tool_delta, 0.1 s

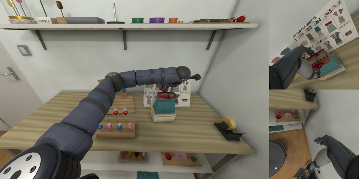R 472 401 -71, -32 91 -28, 69 42 59, 96, tips 15 -12 123, 21 106 124, 4 106 125, -13 107 122, -28 104 102. L 220 349 495, -1 100 1, 8 1 -100, 64, tips 15 -8 124, 24 -87 125, 6 -87 125, -10 -40 65, -21 -40 59. Base. Head 34 32. Camera 567, 0 52 85, 100 0 0

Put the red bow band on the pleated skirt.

R500500500t500500500 L499500501500501500499t500500500i500500500m500500500r500500500l500500500 B500500500 E499500
